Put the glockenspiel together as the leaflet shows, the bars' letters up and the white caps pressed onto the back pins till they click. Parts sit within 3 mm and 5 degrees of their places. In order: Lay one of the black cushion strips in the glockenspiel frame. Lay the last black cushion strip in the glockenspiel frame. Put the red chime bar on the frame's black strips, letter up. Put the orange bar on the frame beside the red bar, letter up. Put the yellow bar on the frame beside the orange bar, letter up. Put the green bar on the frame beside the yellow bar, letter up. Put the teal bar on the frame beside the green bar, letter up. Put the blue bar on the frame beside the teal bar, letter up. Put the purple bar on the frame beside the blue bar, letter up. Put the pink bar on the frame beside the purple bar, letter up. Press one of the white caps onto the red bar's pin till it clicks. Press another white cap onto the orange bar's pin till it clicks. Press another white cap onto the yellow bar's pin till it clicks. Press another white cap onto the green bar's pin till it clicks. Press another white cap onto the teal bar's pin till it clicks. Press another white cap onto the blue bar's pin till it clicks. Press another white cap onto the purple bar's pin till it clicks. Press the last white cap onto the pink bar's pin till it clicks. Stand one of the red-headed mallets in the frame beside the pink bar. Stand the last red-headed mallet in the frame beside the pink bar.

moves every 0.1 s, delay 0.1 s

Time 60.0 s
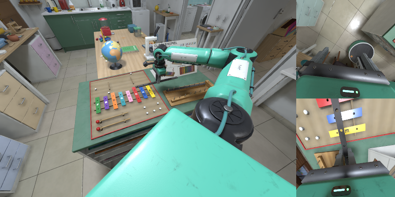C548 R523618397499600500465499594015e608556351 L352567217501600500569500573110e384513129 E454548

R551499487
R551499487e532500462 Le500499500
R551499487500501500500e530502461
R551499487e527500459
R551500487e524499460
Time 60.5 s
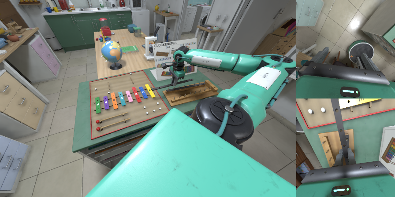C548 R551618390499600500466499594015e625555329 L352567217501600500569500573110e384513129 E454548

R550500487e521499460
R550500487e518498460
R545501488e514498465
R537503490e510498472
R524509494e506499483
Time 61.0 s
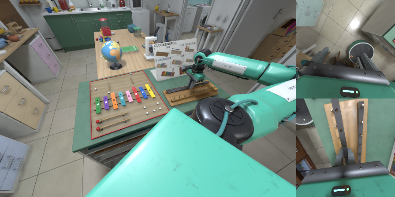C548 R577619384499600500466499594015e634554309 L352567217501600500569500573110e384513130 E454548

R512514497
R504510499
hold
hold
hold
